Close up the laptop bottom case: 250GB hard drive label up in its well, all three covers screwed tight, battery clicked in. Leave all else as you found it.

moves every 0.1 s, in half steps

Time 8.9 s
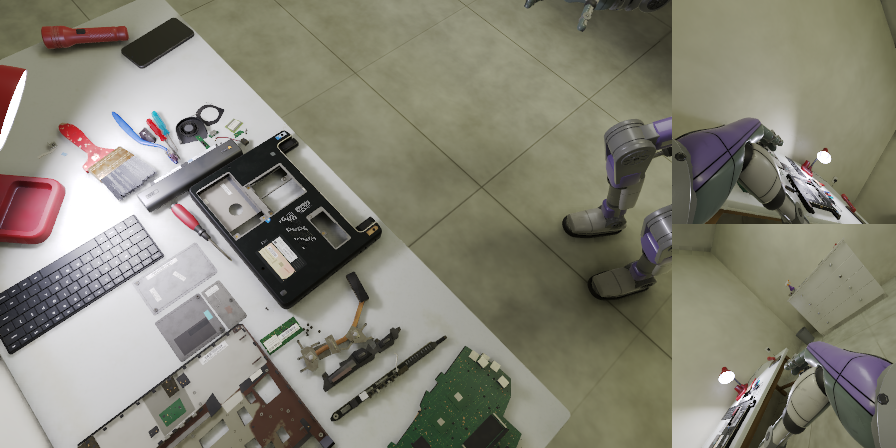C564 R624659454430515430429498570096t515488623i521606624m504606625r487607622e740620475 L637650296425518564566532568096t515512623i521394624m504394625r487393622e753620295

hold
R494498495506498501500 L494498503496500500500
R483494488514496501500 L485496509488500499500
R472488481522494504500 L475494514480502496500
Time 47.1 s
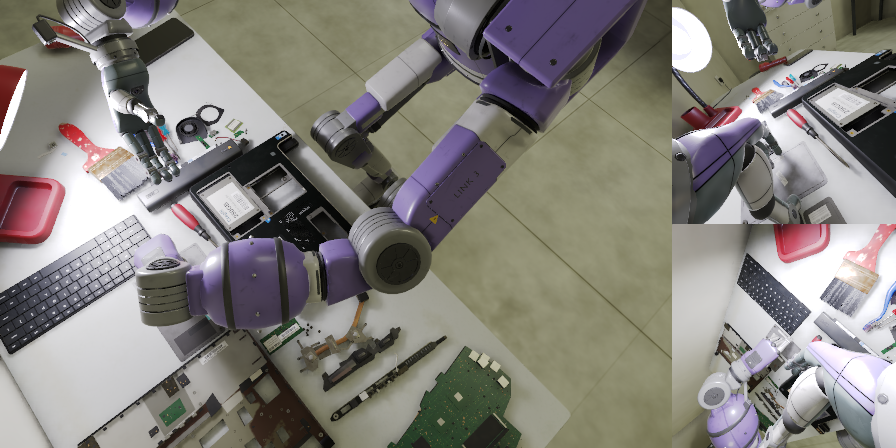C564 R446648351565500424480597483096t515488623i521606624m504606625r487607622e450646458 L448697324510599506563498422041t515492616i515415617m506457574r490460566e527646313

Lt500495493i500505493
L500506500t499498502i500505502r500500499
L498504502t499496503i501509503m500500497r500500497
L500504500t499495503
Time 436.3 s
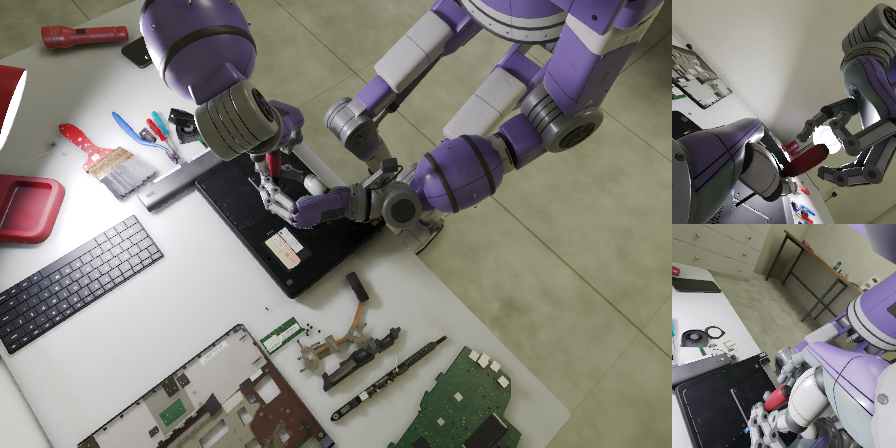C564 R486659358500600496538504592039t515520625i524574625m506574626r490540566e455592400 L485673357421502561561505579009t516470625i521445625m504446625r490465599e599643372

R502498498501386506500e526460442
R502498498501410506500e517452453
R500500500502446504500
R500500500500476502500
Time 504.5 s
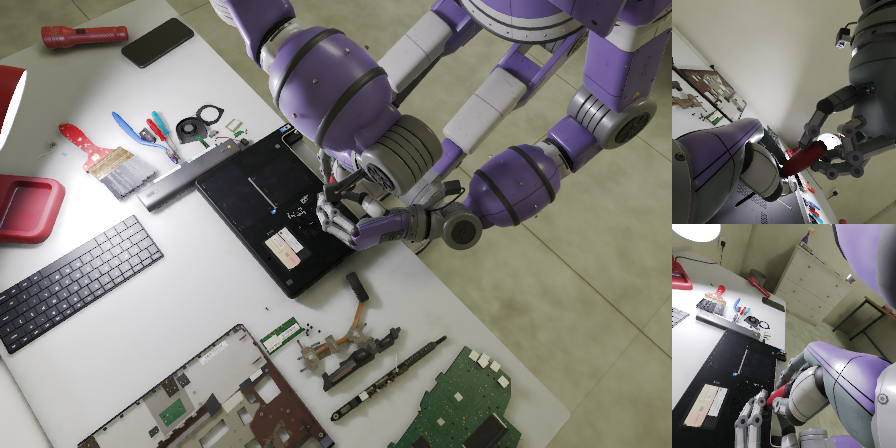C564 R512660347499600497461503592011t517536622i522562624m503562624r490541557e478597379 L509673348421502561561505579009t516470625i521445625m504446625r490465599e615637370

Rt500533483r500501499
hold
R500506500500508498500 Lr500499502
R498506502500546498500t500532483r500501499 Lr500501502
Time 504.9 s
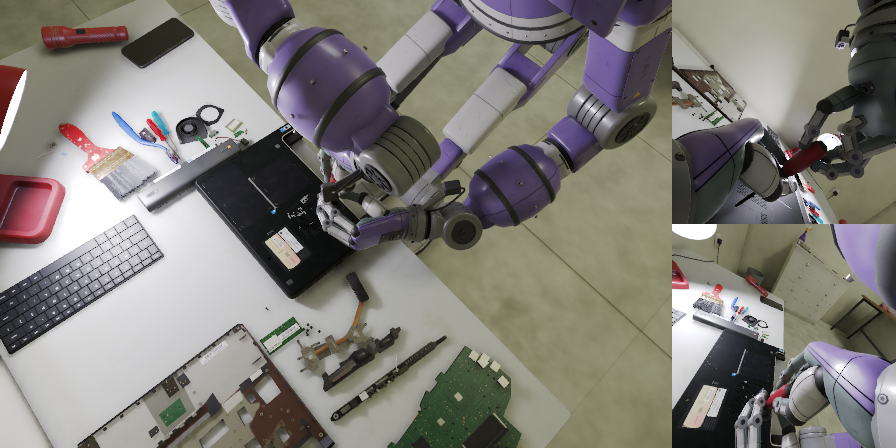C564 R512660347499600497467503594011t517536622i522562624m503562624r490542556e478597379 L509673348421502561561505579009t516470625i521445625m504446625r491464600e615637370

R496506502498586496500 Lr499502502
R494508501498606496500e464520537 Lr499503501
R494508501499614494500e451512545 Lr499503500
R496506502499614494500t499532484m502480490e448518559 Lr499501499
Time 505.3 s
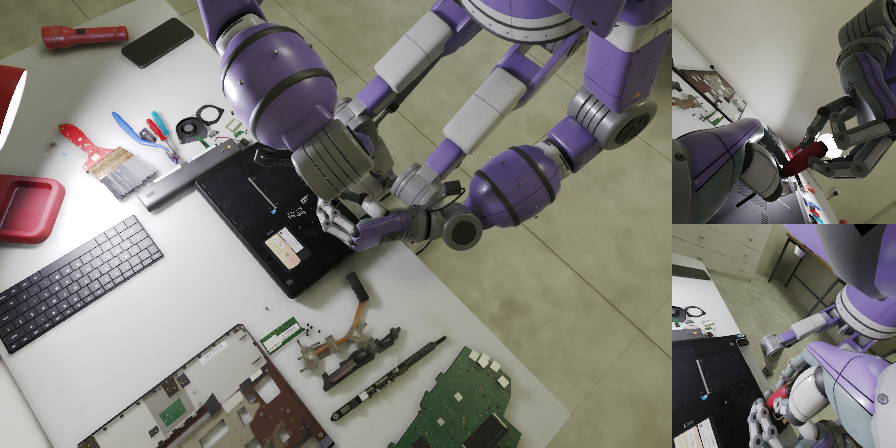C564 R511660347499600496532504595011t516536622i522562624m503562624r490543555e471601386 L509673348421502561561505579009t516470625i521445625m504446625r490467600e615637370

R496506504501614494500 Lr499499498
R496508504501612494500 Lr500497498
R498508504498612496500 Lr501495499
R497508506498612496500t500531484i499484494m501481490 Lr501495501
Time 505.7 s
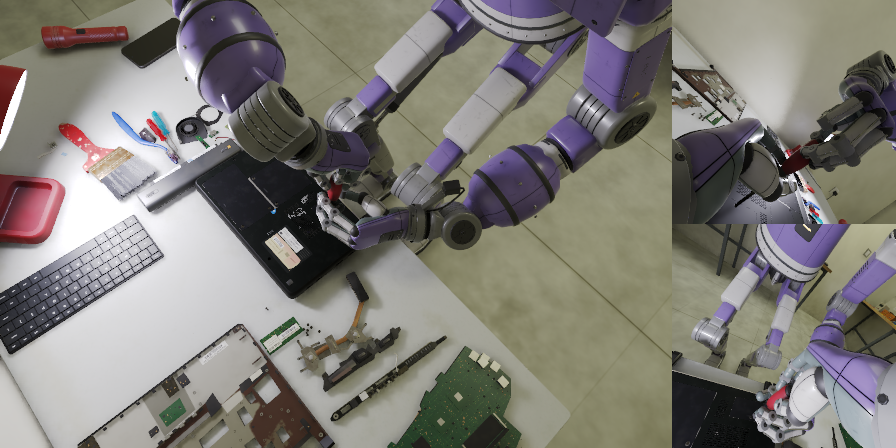C564 R510660348499600496592502540011t514536622i522561624m504563624r490543555e461607403 L509673348421502561561505579009t516470625i521445625m504446625r490465597e615637370

R497508506499614494500 Lr501498503
R497508506499614494500t500530485i498486495 Lr501501504
R500508504501612494500 Lr501505501
R502508504499612494500t501529486i498489496 Lr500507500
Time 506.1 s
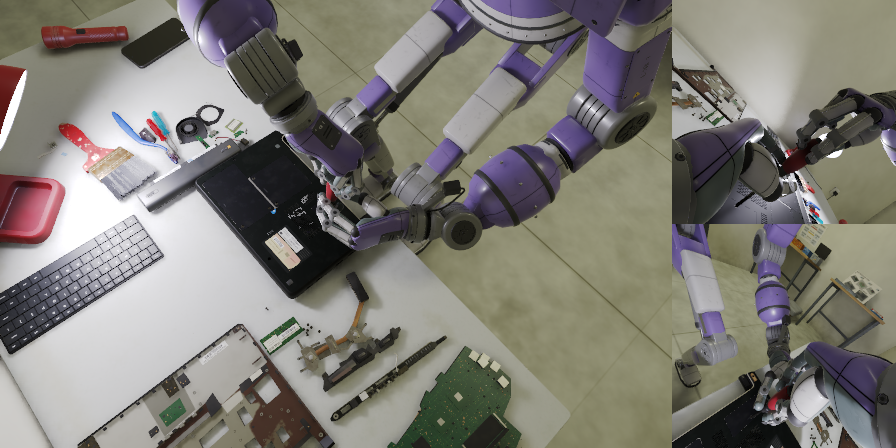C564 R510660349499600496587499451010t512536622i523560624m501563624r490543555e457614424 L509673348421502561561505579009t516470625i521445625m504446625r491466600e615637370

R504508504499614494500i498488495m504480490 Lr499506499
R504508502498614496500 Li501501500r499503499
R504508500498614496500 Lr498499499
R504506500498614496500t506528487i498491497m496480491 Lr499494500
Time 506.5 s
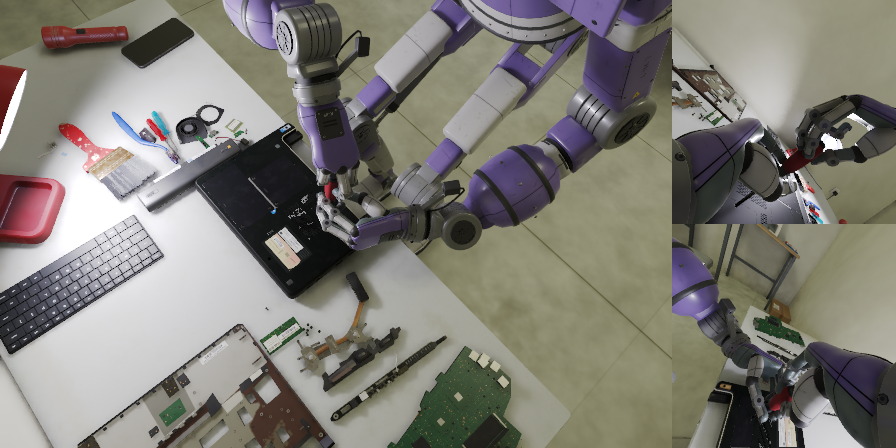C564 R511660349500600496534496406008t505537621i523556622m511565624r490543555e465625437 L509673348421502561561505579009t516470625i521445626m504446625r490470599e615637370

R502504500498616496500t511527488i499495498 Lr499492501
R500504498500618496500t514525489i499497499 Li499503498r501496500
R500506498500616496500t513525489e628562467 Li498504498r501500500
R500506498500616498500t510526489i499493497m500478490 Li498504498r501502500
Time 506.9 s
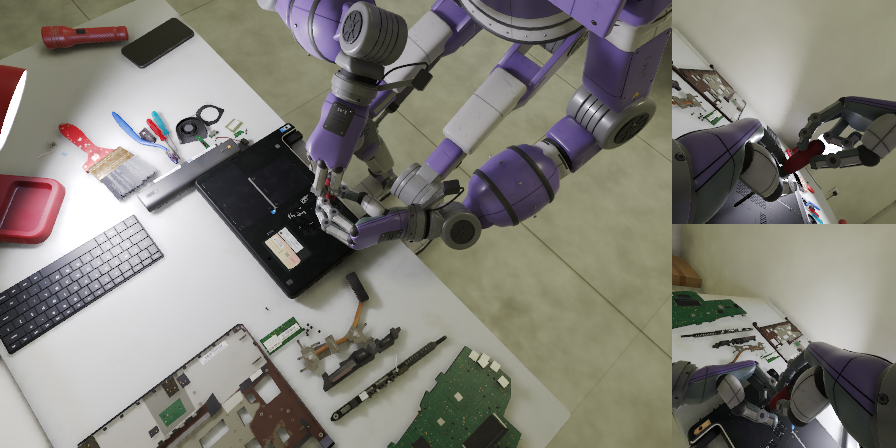C564 R512660348501600495453496412010t511537622i523559624m505565625r490543555e489640435 L509673348421502561561505579009t516470625i521446625m504446625r490464599e615638370

R500506500502606498500t507528487i498489495m500478489e614528445 Li499504499r501502500
R502506500502570500500t505529486i498488495 Li500503499r500502500
Rm498479490 Li502501500
Rm499478489 Li503499501
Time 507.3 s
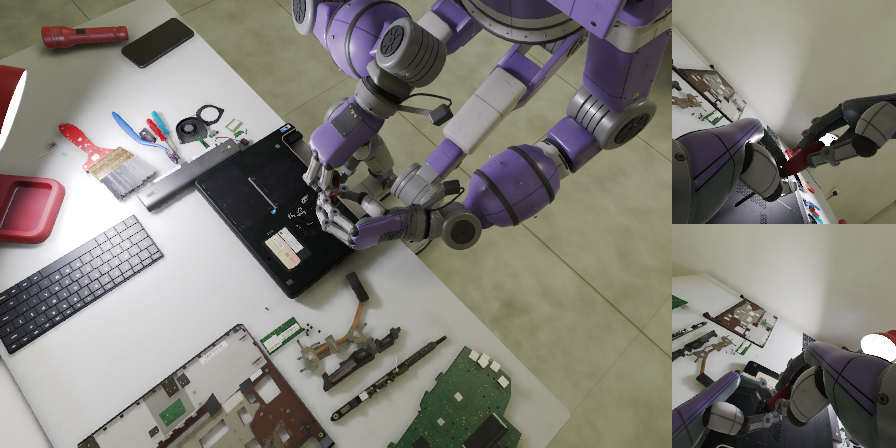C564 R512660348499600495416496446010t513536622i523559624m506565624r490543555e505644427 L509673348421502561561505579008t516470625i520448624m504446625r490466599e615638370

Rt506531485i498488495 Li504497502r500499500
R500500500500500500500 Li503496502r500499500
Li500496501
Li498499500
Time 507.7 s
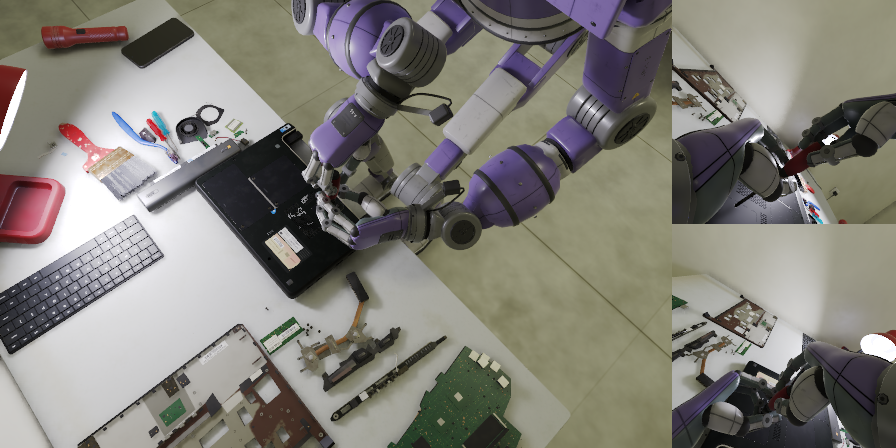C564 R512660348499600495416496446010t514537622i523560624m502563624r490543555e505644427 L509673348421502561561505579010t516470625i524443627m504446625r490465599e615638370

Li497502499
Rt503526488i498488495
R500502500t501511496i499495499m502492497
R500504500t500499500i500501500m500501500
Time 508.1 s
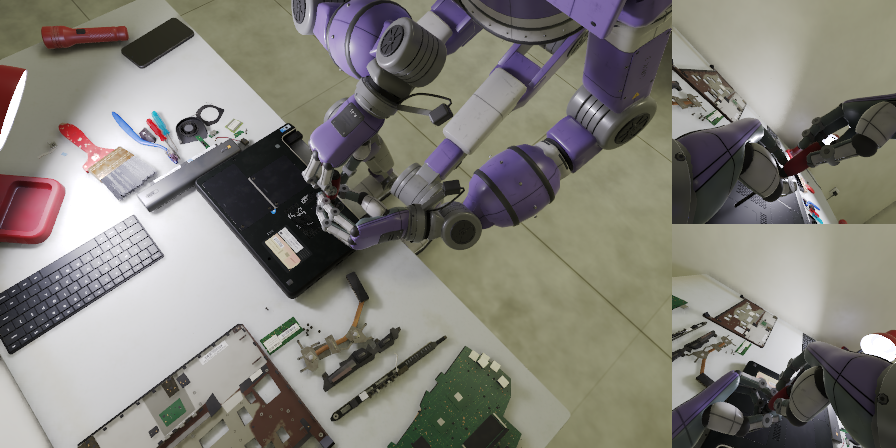C564 R512660348499600495416496446011t515536622i523561624m503564625r490543555e505644427 L509673348421502561561505579009t516470625i521445626m504446625r490465599e615638370

R500506502500498500500i500501500
Rt500499500i500502500m499502500
Rt500499500i500502500m499502500
R500500500502496500500t500495500i500505500m500504500r500500501
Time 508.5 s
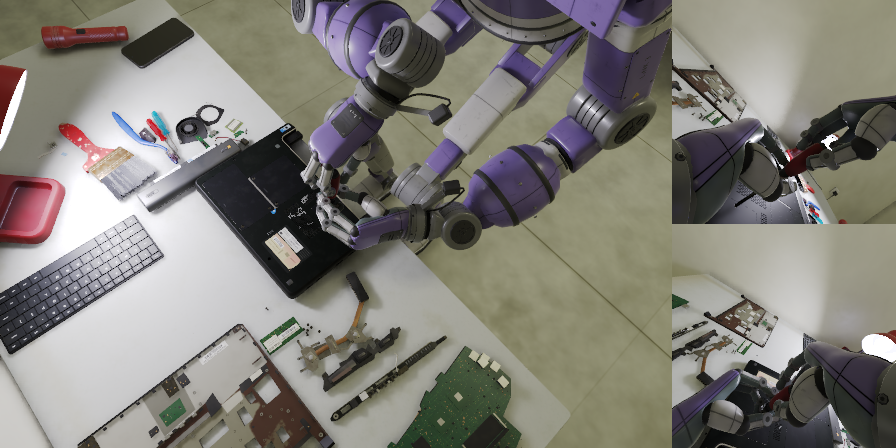C564 R512661348499600495417497445016t515534622i523563624m501567625r490543555e505644428 L509673348421502561561505579009t516470625i521445626m504446625r490465599e615638370

R498498500502460502500t500486501i500511501m502510500r500498505
R496494502500416504500m503509500r500498507e407482543
R494490503500388504500t500491501i501506501m503504500r500498507
R494490503502380504500i501502501m503500501r500499505
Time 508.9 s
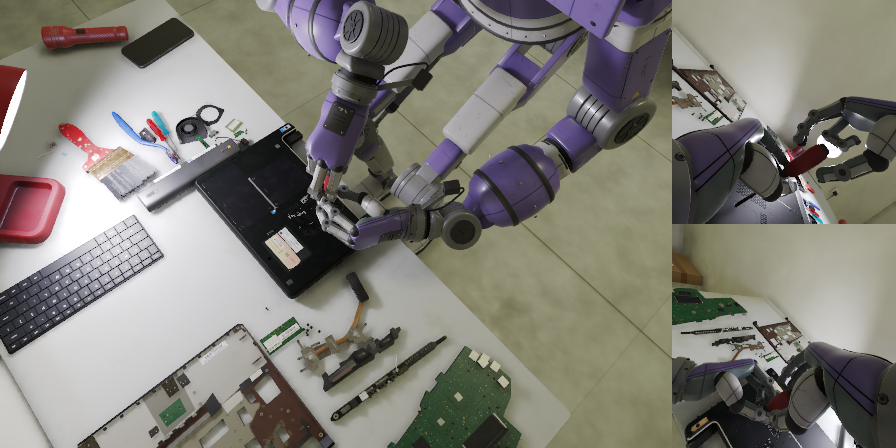C564 R511660349498600496464496407038t515520624i524573625m505575625r490540563e489640434 L509673348421502561561505579009t516470625i521445626m504446625r490465599e615638370

R496492502500378502500r500500504e369430527
R498494502500376502500i500501500e372416509
R498496502500378502500
R496496500502378502500
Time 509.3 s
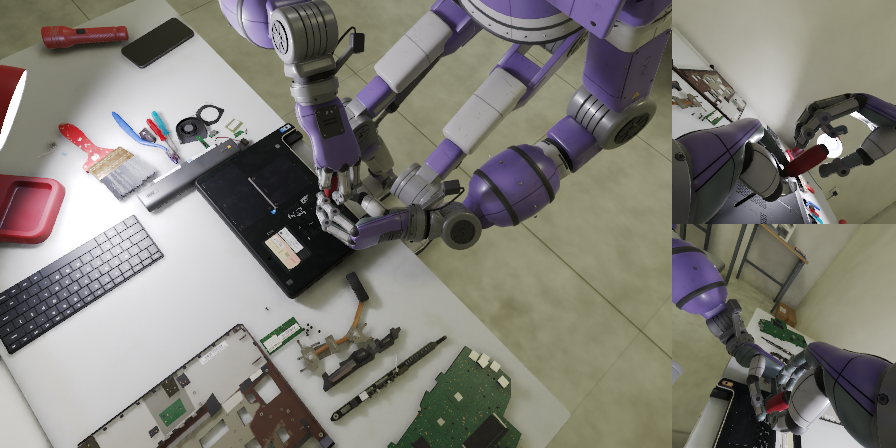C564 R511659349498600496550497414039t515520624i524574625m506574626r490541566e464625436 L509673348421502561561505579009t516470625i521445626m504446625r490465599e615638370

R496498498502380502500
R496496496502378502500e470444421
R498496496502378500500
R500496498502378500500
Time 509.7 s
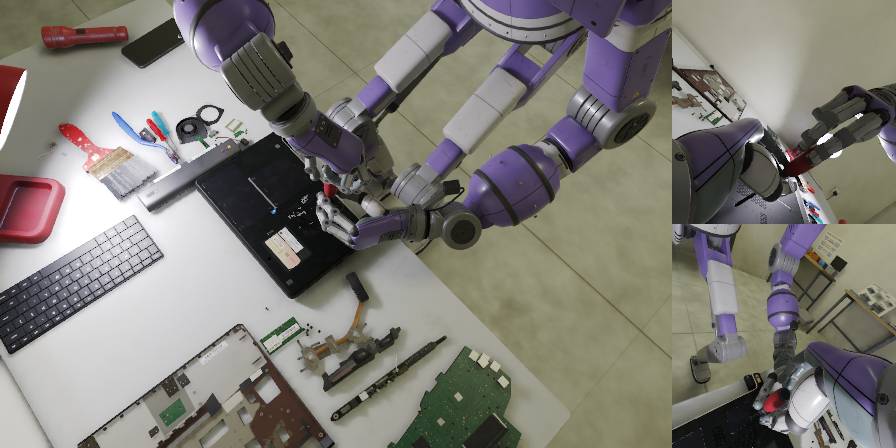C564 R510659349499600496599500485039t515520624i524574625m506574626r490541566e456612421 L509673348421502561561505579009t516470625i521445626m504446625r490465599e615638370

R502498498502378502500
R502498498502378504500
R502498498502378504500
R502498498502376504500e548460400
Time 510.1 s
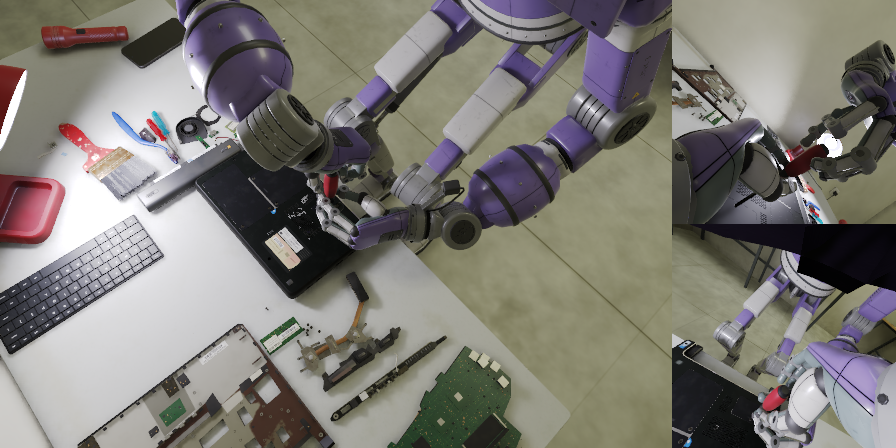C564 R510659349500600496581502559039t515520624i524574625m506574626r490541566e463606399 L509673348421502561561505579009t516470625i521445626m504446625r490465599e615638370

R502498498501378506500e546444406
R502498498501378506500
R502498498501378506500
R502500500501378506500
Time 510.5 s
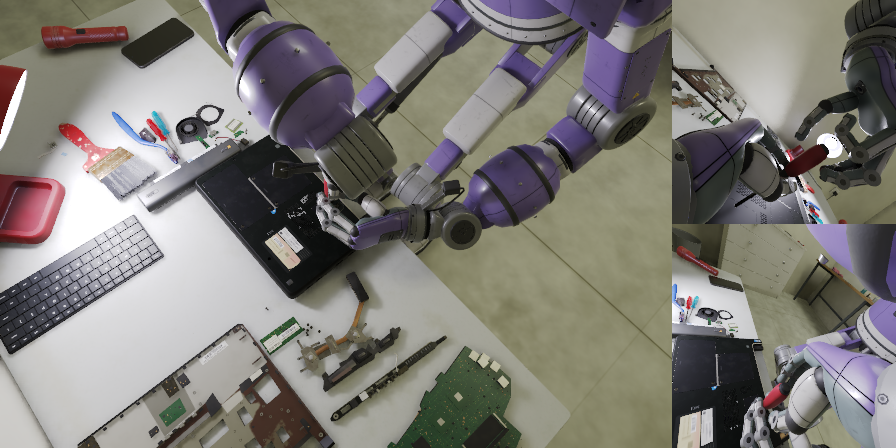C564 R511659348500600497494503600039t515520624i524574625m506574626r490541566e473597383 L509673348421502561561505579009t516470625i521445626m504446625r490465599e615638370

R500500500499410506500
R500500500500452504500
R500500500502482502500e506502497
hold
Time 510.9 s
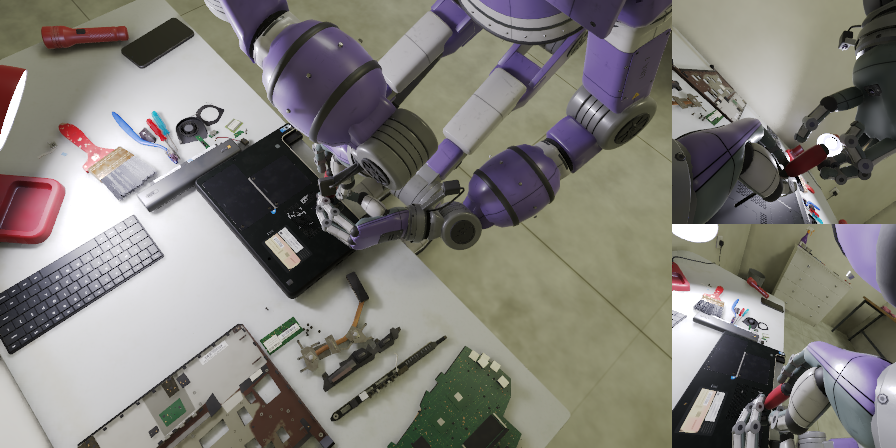C564 R511659349499600497462502592039t515520624i524574625m506574626r490541566e476595379 L509673348421502561561505579009t516470625i521445626m504446625r490465599e615638370

R502500500500500500500
hold
Rt500501501i500498500m500498500
R498500498t500506501i500493500m500492500
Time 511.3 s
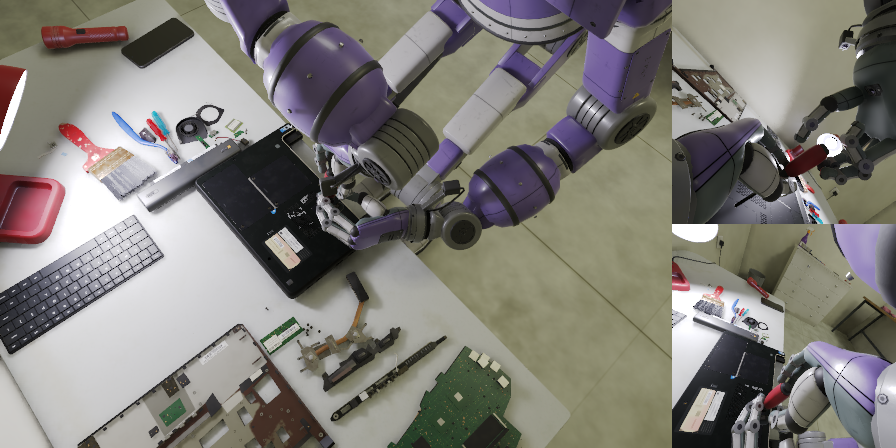C564 R511659349499600497462502592039t515520624i524574625m506574626r490541566e476596379 L509673348421502561561505579009t516470625i521445626m504446625r490465599e615638370

Rt500511500i500488500m500487500
R500502498t500512500i500488500m500487500
R500504498500502500500t501504499i500498499m500498499
R500506498t502516495i499493497m500493496r500500498
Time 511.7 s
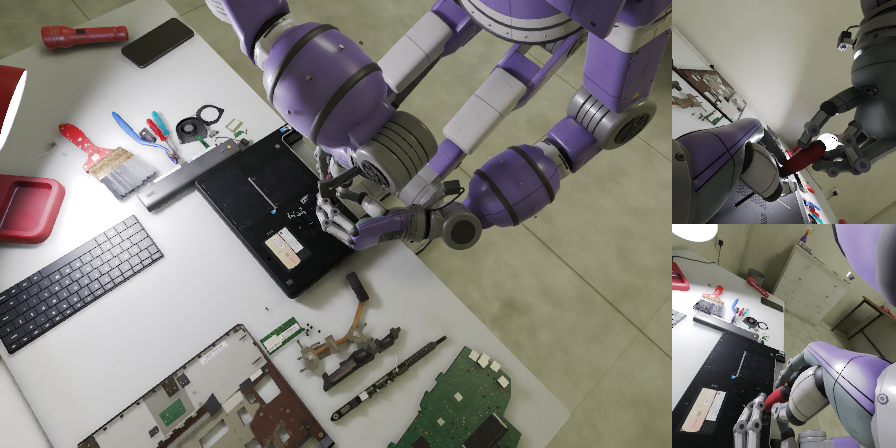C564 R511659348499600497463502593017t515530624i524563625m506562625r490541566e477596379 L509673348421502561561505579009t516470625i521445626m504446625r490465599e615638370

Rt504530488i497486495m499487493r500500497
R500504500t505539480i497478492m499480490 Li500501499
R500506500r500500497
R500508500500502500500t505537480i496478491r500500497 Li500502499
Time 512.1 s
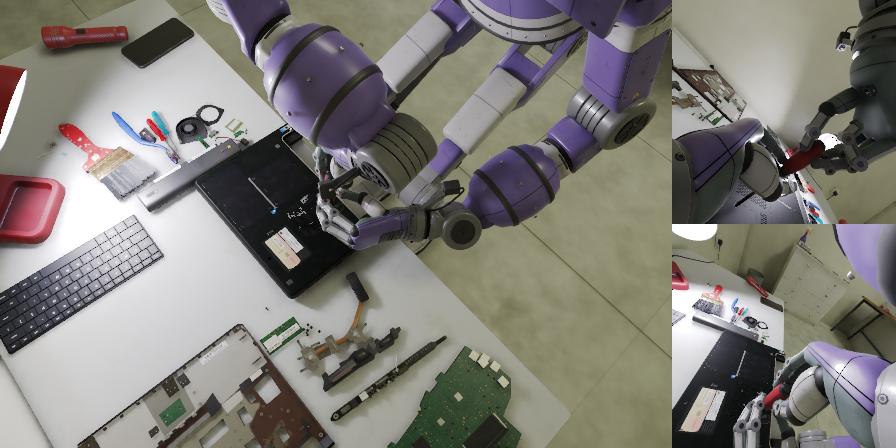C564 R511660348499600497463502593011t515534623i527560625m510561624r490541563e477596379 L509673348421502561561505579009t516470625i521445625m504446625r490465599e615638370

Ri493481492m495480490 Li500503499
R500508498498502500500t507534483i493483493m494482491r500500497
Rt510530486i495484494
R502508500t509529487i497482493m504487494r500501497 Li500500501
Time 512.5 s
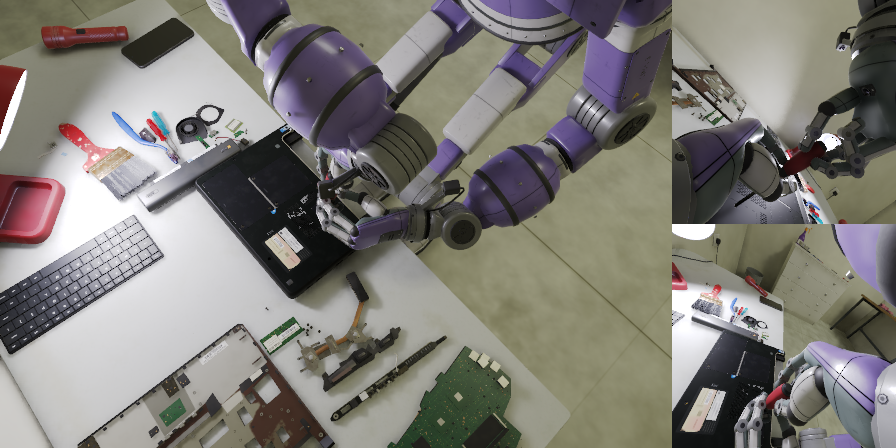C564 R511660348499600497464503593009t514535623i525562625m502557623r490541559e477596379 L509673348421502561561505579009t516470625i521447625m504446625r490465599e615638370

R502508502t508528487m503488495 Li499499501
Rt505528488m502489495r500501498 Li499499501
R500508500500502498500t503526489i495482493m500490495r500501499 Li499500500
Rt503525489i495483493 Li500501499
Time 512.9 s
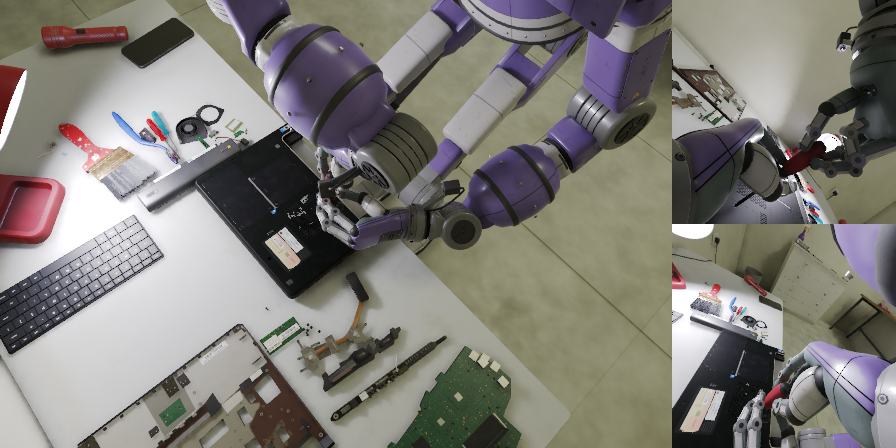C564 R511660348499600497465503594010t516535623i525563625m505557624r490542556e477596379 L509673348421502561561505579009t516470625i520445626m504446625r490465599e615638370

Rt502524490m500491495r500501499
Rt502523491i497483494m501492496 Li501501499
Rt502525489i497481493m501491495
R500500500t502529486i497479492m500489494 Li502501500
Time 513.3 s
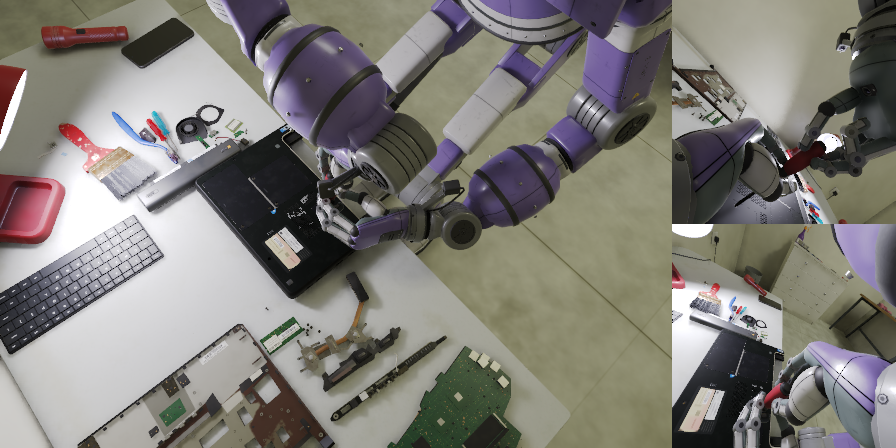C564 R511660348499600497465503594010t517535623i524563625m506557624r490543556e477596379 L509673348421502561561505579009t516470625i521445625m504446625r490465599e615638370

hold
Rt501529487m500489494 Li500502500
hold
R500500500 Li498502500
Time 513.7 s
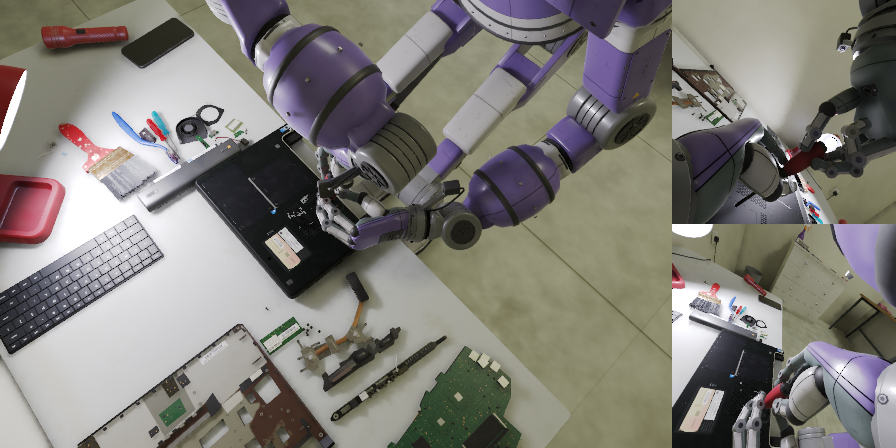C564 R511660348499600497465503594010t516535623i525563625m505558624r490543556e477596379 L509673348421502561561505579009t516470625i522446626m504446625r490465599e615638370

Li497502499
hold
Li498499499
Li500498499
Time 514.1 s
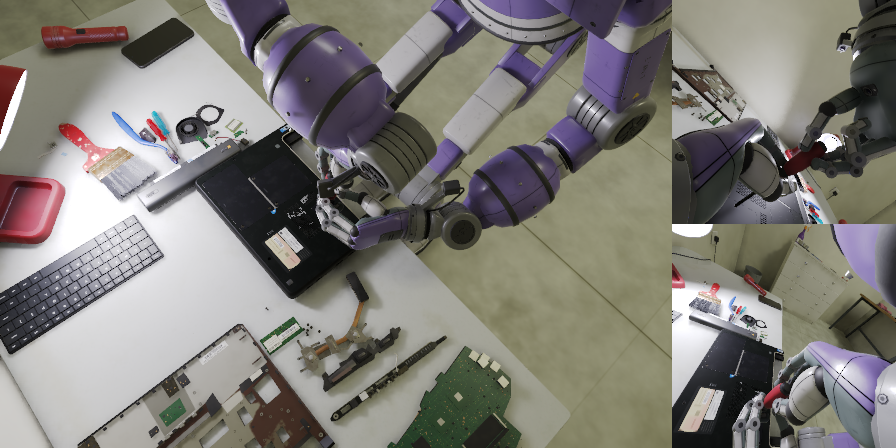C564 R511660348500600497465503594010t516535623i525563625m505558624r490543556e477596379 L509673348421502561561505579009t516470625i519446625m504446625r490465599e615638370

R500502500t500515495i497489497m500494497 Li503498499
R500506500500498500500t499500500i500499500m500499500 Li503500500
R500508500t500499500i500501500m500501500
R500508500500498500500t500499500i500502500m500502500 Li500501501
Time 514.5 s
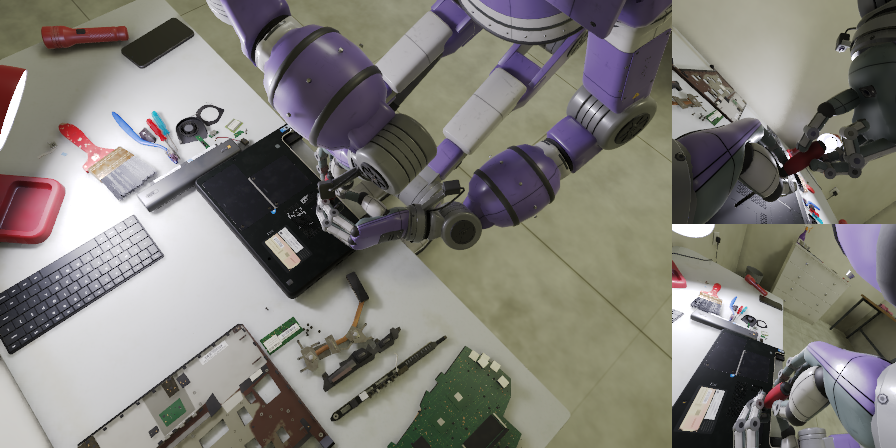C564 R511661348499600497464503593013t516533623i526565625m505558624r490543556e477597379 L509673348421502561561505579010t516470625i522444625m504446625r490465599e615638370

Rt501499500i500502500m500503500 Li499504500
R500502500500498500500t501498500i500502500m500503500 Li498507499
Rt500490501i499508500m500511501r500499504
R500500500500498500500t499489501i499509500m501515501r500499505
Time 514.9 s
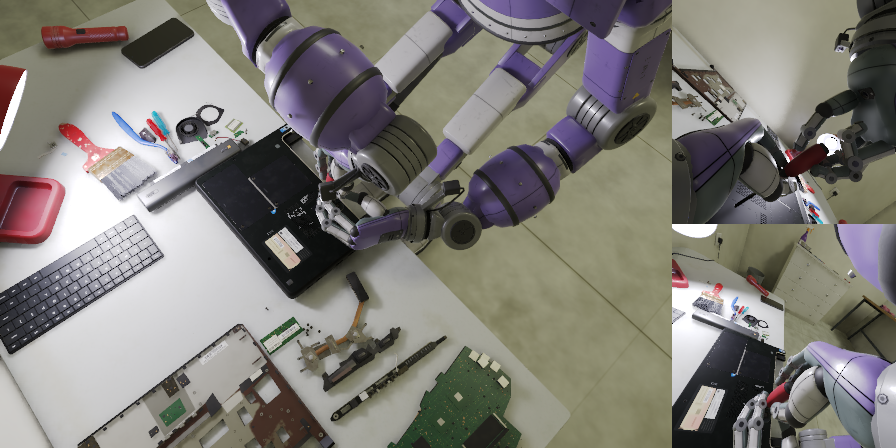C564 R511661348499600497463503593026t516527624i525571626m505567625r490542558e477597379 L509673348421502561561505579007t516470625i520450625m504446625r490465599e615638370

R496494500i499506500m501515501r500499505 Li500501499
R492488499t499495500i499501500m501506500r500499505 Li501496500
R492486499m500499500r500499505 Lt500500499i503492501
Rr500499504 Li502495501
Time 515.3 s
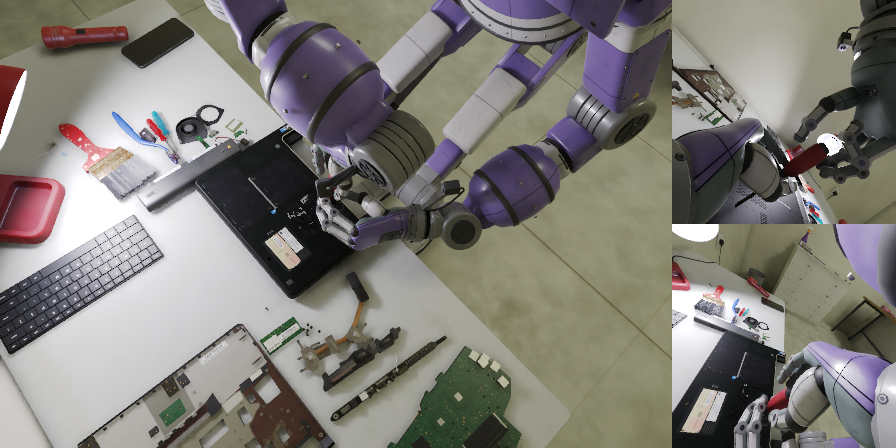C564 R510659348500600497462503593039t515521624i524574626m506576625r490541564e476596380 L509673348421502561561505579009t516470625i521446625m504446625r490465599e615638370

Li500499501
Rm500499500
hold
Lt500500501
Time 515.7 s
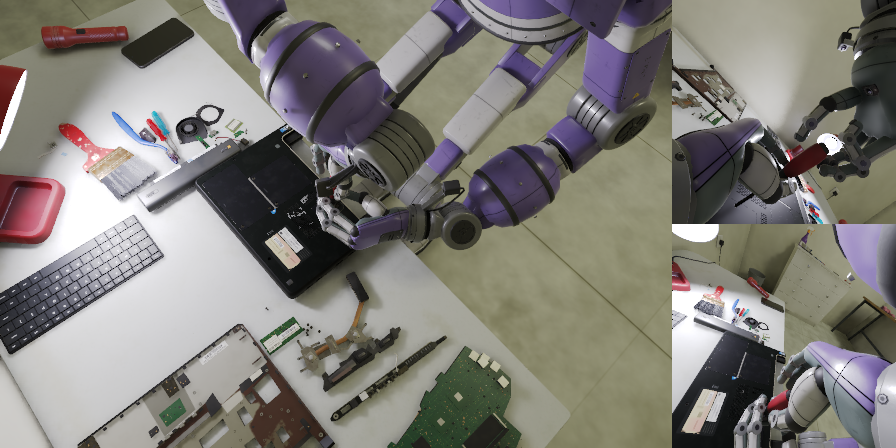C564 R510659348499600497462503593038t515520624i524574626m506574625r490540566e476596380 L509673348421502561561505579010t516470624i521445626m504446625r490465599e615638370

hold
hold
hold
Ri500499500
R506502499t500506500i500493500m500494500
